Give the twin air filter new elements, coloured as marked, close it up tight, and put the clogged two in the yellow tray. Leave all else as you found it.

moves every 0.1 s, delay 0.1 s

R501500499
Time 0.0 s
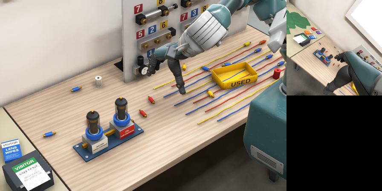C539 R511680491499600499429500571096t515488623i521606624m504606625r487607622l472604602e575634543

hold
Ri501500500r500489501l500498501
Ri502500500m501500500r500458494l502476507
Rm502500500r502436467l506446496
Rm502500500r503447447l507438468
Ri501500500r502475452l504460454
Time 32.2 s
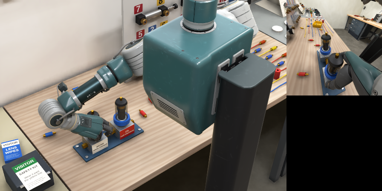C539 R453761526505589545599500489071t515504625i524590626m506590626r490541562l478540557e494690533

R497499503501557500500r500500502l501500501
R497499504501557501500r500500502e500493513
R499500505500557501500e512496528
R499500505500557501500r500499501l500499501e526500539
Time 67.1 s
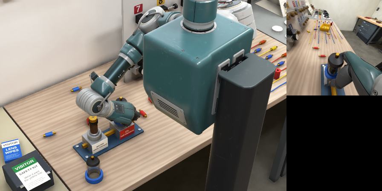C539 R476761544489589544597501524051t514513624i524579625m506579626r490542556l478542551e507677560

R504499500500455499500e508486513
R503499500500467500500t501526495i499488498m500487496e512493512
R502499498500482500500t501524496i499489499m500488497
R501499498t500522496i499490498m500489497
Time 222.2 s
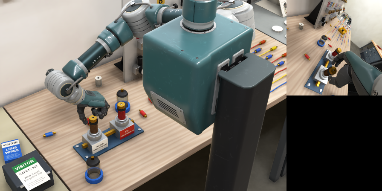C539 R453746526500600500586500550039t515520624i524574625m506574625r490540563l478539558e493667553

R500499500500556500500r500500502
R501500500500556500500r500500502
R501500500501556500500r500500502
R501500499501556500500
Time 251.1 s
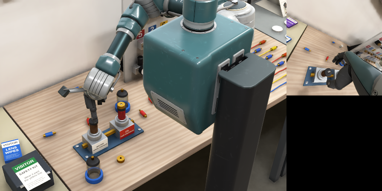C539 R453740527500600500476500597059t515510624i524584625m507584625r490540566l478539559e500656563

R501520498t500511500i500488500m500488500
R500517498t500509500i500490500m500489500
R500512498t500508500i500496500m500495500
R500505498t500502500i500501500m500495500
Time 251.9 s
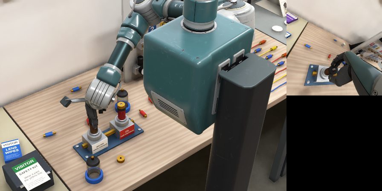C539 R453749526500600500476500597027t515525624i524568625m507566625r490540566l478539559e500662561

Rt501510498i500495499m500495499r500500497
Rr500500497l501500498
Rl501500498
Rr500500497l500500498
Rr500500497l500500498
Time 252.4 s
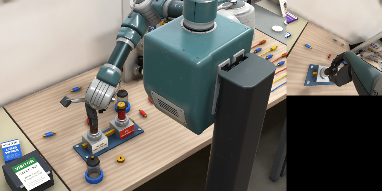C539 R453749526500600500476500597025t515526624i524567625m507566625r490540561l479540555e500662561

hold
Rr500501497l500501498
R500500498
R501495498
R502487498r500501499l500501499
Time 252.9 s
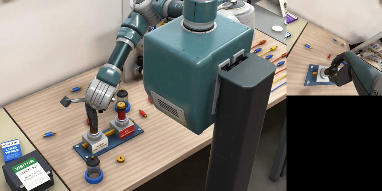C539 R453749526500600500476500597025t515526624i524567625m507566625r490540558l479540553e500662561

R507476495500499500500
R515472489500498500500
R531487478500497499500i499493498r499501499l500501499
R541507471501495500500e502516498
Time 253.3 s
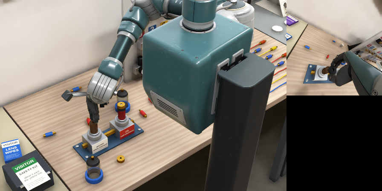C539 R456741525500600500474500597025t516527624i524567625m507566625r490541557l478541552e501657563

R542524470500494500500
R534532475500495500500i499494499r500502500
R524535482500496499500
R516534488500497499500
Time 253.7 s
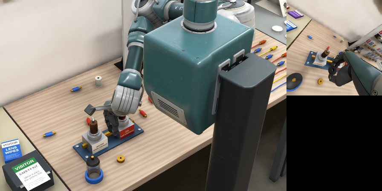C539 R472748514500600500468500595025t516526624i524567625m507566625r490542556l478542551e501666561

R509529493500498500500
R505524496500498500500
R502517498
R500511499500499500500
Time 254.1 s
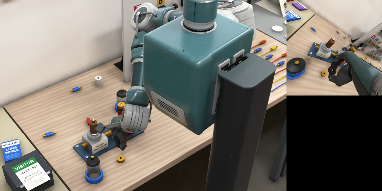C539 R476761511500600500464500593025t516526624i524567625m507565625r490543556l478542551e501674557

hold
hold
R500500498
R500500498500501500500
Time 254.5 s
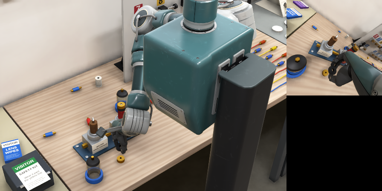C539 R476764511500600500463500593025t516526624i524567625m507565625r490543556l478542551e501675556

hold
hold
hold
R500506499
R500513498
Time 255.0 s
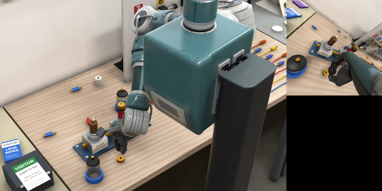C539 R476764511500600500464500593025t516526624i524567625m507565625r490543556l478542551e501676556

R499519498
R499520498e508517496
R499518498e512519498
R500515499e511516498
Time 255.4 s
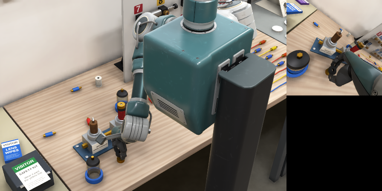C539 R476771510500600500464500593025t516526624i524567625m507565625r490543556l478542551e502680554

R500510499e506509498
R500507499
R500503498
hold
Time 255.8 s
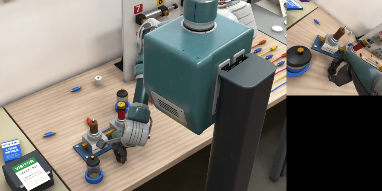C539 R476775511500600500464500593025t516526624i524567625m507565625r490543556l478542551e505685554

hold
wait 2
R500501499
R500502499
hold
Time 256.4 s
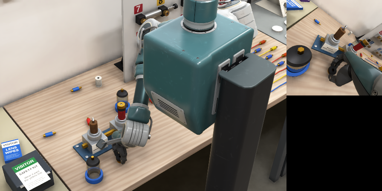C539 R476775511500600500464500593025t516526624i524566625m507565625r490543556l478542551e505685553

hold
Rt500507498i499496499m500497499
R500500499t500502500i500499500m500499500
Rt500499500i500501500m500501500
Rt500499500i500502500m500502500
Rt500499500i500502500m500502500
R500499499t500498500i500503500m500503500
R500494499t500495500i500506500m500507500r500499501l500499501
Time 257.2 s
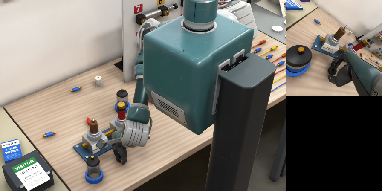C539 R476776511500600500464500593029t516524624i524568625m507567625r490543556l478542551e505685553

R500487499t500489500i500511500m500512500r500500503l500500503
R499473500t500489500i500512500m500513500r500499504l500499504
R497460501500499500500r500496505l501498506
R491449505r500498506
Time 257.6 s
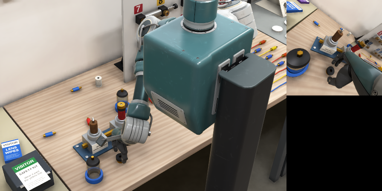C539 R476770511500600500464500593048t515515624i524578625m507578625r490543559l478542553e505682555

R485444509501498500500l500499502
R478446514501498500500r500501503l500500502
R473453517500498500500r500500502
R469464520500498500500
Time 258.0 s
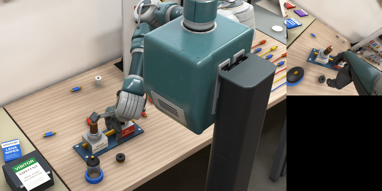C539 R470748515500600500462500592056t515511624i524582625m507582625r490541565l478540558e503667562

R468474520500498500500
R470487519l501499501
R473497517500499500500
R482508511
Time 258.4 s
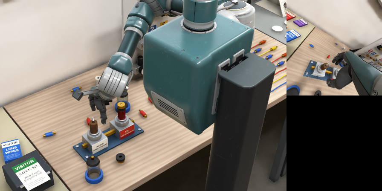C539 R458737523500600500460500591056t515511624i524582625m507582625r490540566l478540559e504655566

R491514505
R498514500
R500509499
hold
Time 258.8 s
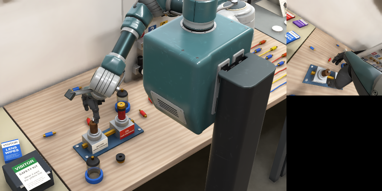C539 R453741527500600500459500591056t515511624i524582625m507582625r490540566l479539560e504657566

hold
R500500498
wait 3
R500506498t500506500i500494500m500495500
R501512498t500512500i500489500m500489500
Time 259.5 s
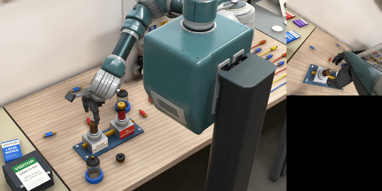C539 R453742527500600500459500591056t515511624i524582625m507582625r490540566l479539560e503657565

R501518497t500512500i500488500m500489500
R500520498t500511500i500488500m500489500
R500517498t500510500i500488500m500489500
R500511499t500509500i500495500m500494500
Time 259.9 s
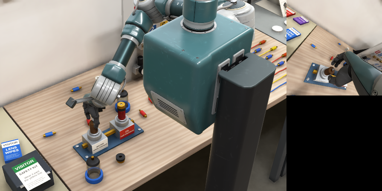C539 R453749526500600500459500591032t515523624i524570625m507571625r490540566l479539560e503661564

R500505498t500503500i500495500m500495500
R500503498500499500500i499498500m499500500
R500502498t500506498i499494499m499496499r500500499l500500499
R501502498500500499500t501515495i498491497m499493497r500500497l500500497
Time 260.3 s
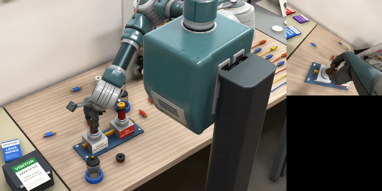C539 R453752526500600500459500591021t515528625i524564626m507565625r490540566l479539560e503663563

Rt502519494i498490497m500491497l501500497
R501501498500500500500r500500497
R501501498t502518494i498489496m500491497r500500497l501501497
hold
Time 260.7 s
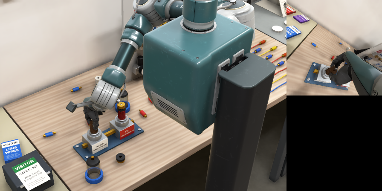C539 R453752526500600500459500591018t515530624i524563626m506564624r490540563l479539557e503663563

Rr500500497
Ri499489497r500500497l500500498
hold
Rr500501497l500500498
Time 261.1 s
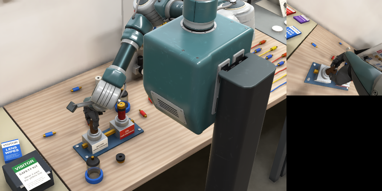C539 R453752526499600500459500591018t515530624i524563625m506563624r490540559l479540554e503663563

hold
R501499498
R501497499r499501499l500501499
R501495499
R500493499
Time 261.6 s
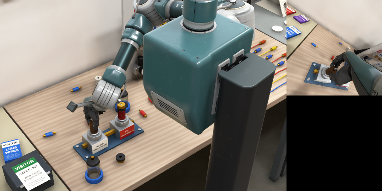C539 R453751526500600500459500591018t515530624i525563626m506563625r490541557l479540552e503663563

R500488498r500501499l500501499e503496504
R500482498
R500472499
R503463501500501500500
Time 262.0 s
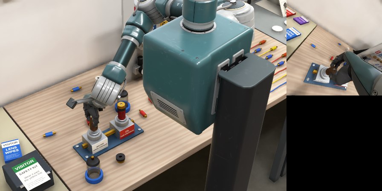C539 R453747526500600500459500591018t515530624i525563626m506563625r490542556l478541551e504661565

R516461510500505500500
R531468521500510500500
R545481531500515499500
R551494536500518499500
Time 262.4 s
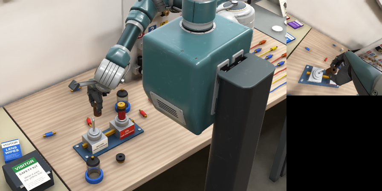C539 R459733531499600500465500594018t515530624i525562626m506563625r490542556l478542551e509652570

R554500537500521499500
R553500536501522499500
R553500536501524499500
R553501536501525500500
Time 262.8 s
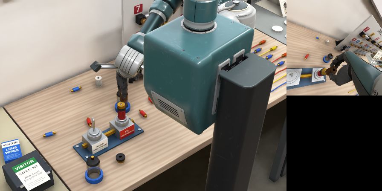C539 R481732546500600500492500600018t515530624i525562626m506563625r490542556l478542551e529651580

R553502536500526500500
R553502536500526499500
R553503537500527499500
R553503537501528499500
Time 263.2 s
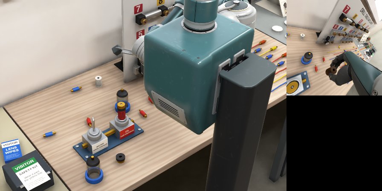C539 R500732560500600500524500597018t515530624i525562626m506563625r490542556l478542551e553650583

R552504536501528500500
R552504536501528500500
R553505537500529499500e548492487
R553505537500529499500
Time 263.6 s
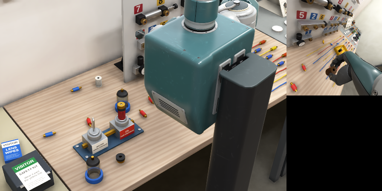C539 R522734575500600500559500581018t515530624i525562626m506563625r490542556l478542551e577648580

R552505536501528500500
R552506536501528500500
R553507536500527499500
R552507537500527499500t501518495i497488496r500501500
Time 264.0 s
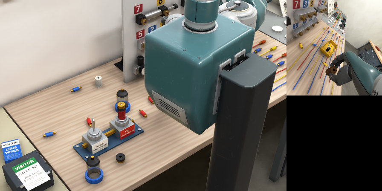C539 R547737593500600500589500546018t515530624i525562626m506563625r490542556l478542551e593646574

R552508537501526499500
R552509536501525500500
R552511536501524500500
R552512536500522499500e495501503
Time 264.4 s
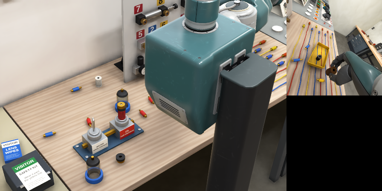C539 R568741609500600500599500510018t515529624i524562626m506563625r490543556l478542551e600646570

R548513534500520499500e488503507
R544513531501517500500e484507510
R538515525501514500500
R532516521501511499500
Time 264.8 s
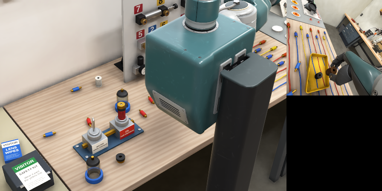C539 R586746622500600499599500484018t515529624i524562626m506563625r490543556l478542551e597647572

R521518514501508499500t502518494i498490496m500493497
R512518507501506499500
R505514501
R502509499
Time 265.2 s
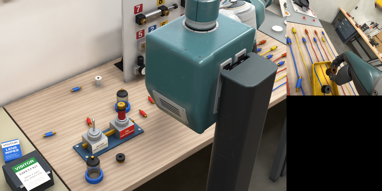C539 R598754630500600500595500468018t515529624i523562625m506563625r490543556l478542551e589653575

R500504498
hold
Rm500491497
hold
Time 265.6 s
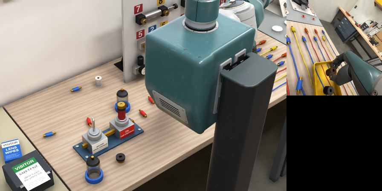C539 R598757630500600500595500468018t515529624i523562625m506564625r490543556l478542551e587655576

hold
hold
hold
R500498497
hold
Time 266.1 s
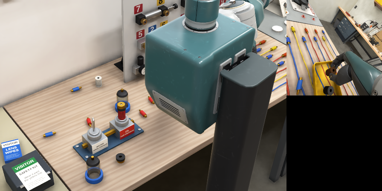C539 R598757630501600500595499468018t515529624i523562625m507564625r490543556l478542551e587655576

hold
hold
R500505498
R500513498
R499519498
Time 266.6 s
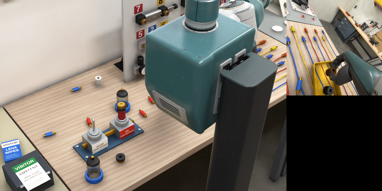C539 R598758630501600500595499468018t515529624i523562625m507564625r490543556l478542551e587655576

R499521499
R499519498
R500515498
R500509498
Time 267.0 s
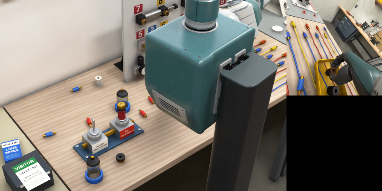C539 R598766630501600500595499468018t515529624i523562625m507564625r490543556l478542551e582662576

R501505498
R500502498
hold
hold
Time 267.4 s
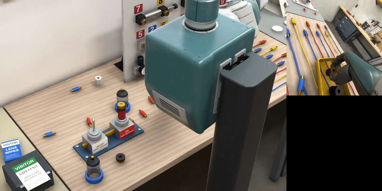C539 R598769630501600500595499468018t515529624i523561625m507563625r490543556l478542551e579665576

R500499498t502514496i499493498m499493497
Rt501505499i500498499m500497499
R500498498t500499500i500501500m500501500
Rt500499500i500501500m501502500
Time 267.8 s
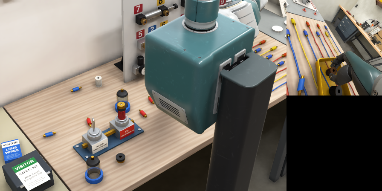C539 R598769630501600500595499468019t515528624i524562625m506563625r490543556l478542551e579665576

Rt500499500i500502500m500502500
R499498497t500498500i500503500m500503500
R499492497t500495500i500507500m500506500r500499501l500499501
R499484498t500489500i500513500m500513500r500500503
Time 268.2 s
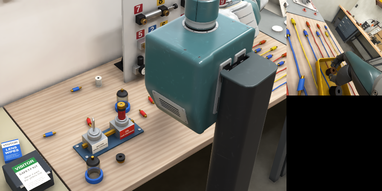C539 R598769630501600500595499468023t515526624i524564625m506566625r490543556l478542551e580665576

R498469497500498500500t500485500i500516500m500515500r500499504l500499504
R492459494500495500500t500489500r500497504l501499504
R474460486500489501500r500498506l501499506
R456468478499484501500
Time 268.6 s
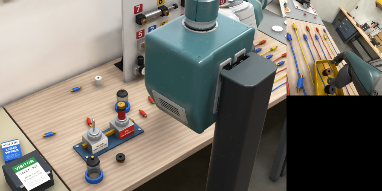C539 R597759630501600500596499471052t515513624i524580625m506581625r490542560l478540554e587655576

R443476474499479500500r500500504l500499504
R439482473500476500500l500500502e501489501
R438488474500473500500r500500502
R439491474500472500500
